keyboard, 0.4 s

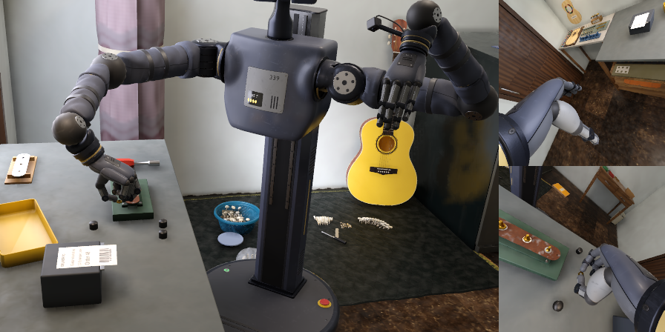R -268 673 1275, 0 100 1, 99 0 13, 1, tips 18 34 107, 19 57 108, 7 45 63, -10 42 56, -22 42 51. L 325 394 1216, 0 100 0, 45 0 89, 96, tips 15 12 123, 21 -106 124, 4 -106 125, -13 -107 122, -28 -104 102. Camera 740, 2 40 92, 100 -6 0

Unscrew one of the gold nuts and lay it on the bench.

R> a2 f31 s21 e41 x1
